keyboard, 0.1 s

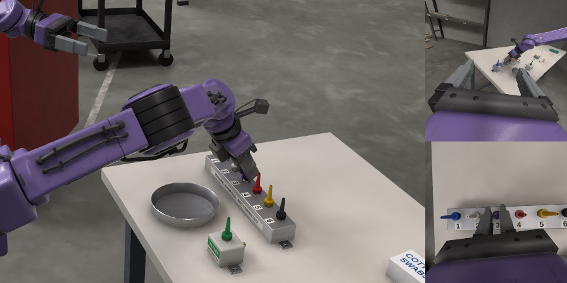R 137 755 1310, 45 85 27, 53 -1 -85, 19. L -229 578 1538, 95 10 -29, -29 0 -96, 94. Camera 819, 4 47 88, 100 -8 0

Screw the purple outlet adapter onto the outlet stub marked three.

R> e8 x19
